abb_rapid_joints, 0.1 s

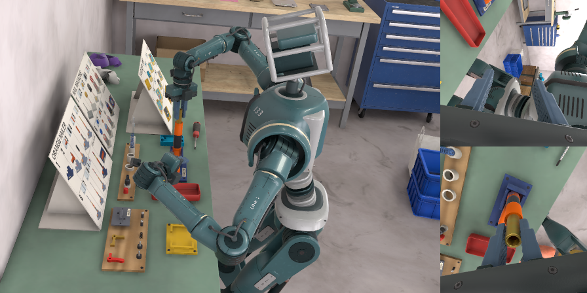R joints 119 54 -112 117 -74 85 -76, 396 -225 1013, -1 0 -100, -71 -71 0, 19. L joints 28 57 -21 111 -48 87 5, 336 173 1028, -32 -87 -37, -39 -23 89, 55. Torso joints 382. Base. Camera 168 1683 1961, 3 -87 -48, -99 -9 11
T_ROB_R: MoveAbsJ [118.8,54.3,-111.9,116.9,-74.2,84.7,-76.3], vmax, fine, tool0;
T_ROB_R: g_MoveTo 18.5;
T_ROB_L: MoveAbsJ [28.1,57.4,-21.4,111.2,-47.7,87.3,5.0], vmax, fine, tool0;
T_ROB_L: g_MoveTo 55.2;
Set_torso [381.8];
Set_base [0.0,0.0,0.0];

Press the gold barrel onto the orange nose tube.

T_ROB_R: MoveAbsJ [117.2,54.4,-112.6,117.2,-75.8,83.3,-76.0], vmax, fine, tool0;
T_ROB_R: g_MoveTo 0.0;
T_ROB_L: MoveAbsJ [28.3,57.3,-21.5,111.0,-47.7,87.4,5.1], vmax, fine, tool0;
Set_base [0.1,0.0,0.0];
